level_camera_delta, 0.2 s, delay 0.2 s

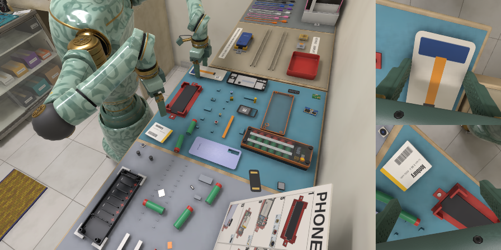R -153 510 528, 0 100 1, -46 -1 89, 110. L 9 592 802, 1 100 0, 44 -1 90, 72. Base. Camera 610, -7 77 63, 100 9 0

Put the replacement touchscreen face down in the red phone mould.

R500500500 L500456500500500500496
